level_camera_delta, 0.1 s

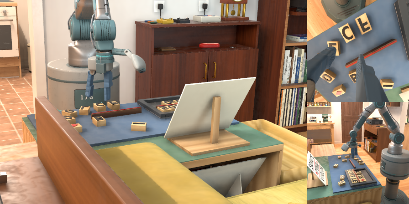R -169 431 1561, 1 100 1, 95 -1 -30, 58. Base. Camera 515, 1 28 96, 100 -2 0

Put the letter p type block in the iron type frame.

R435500471499522502500 B500500500
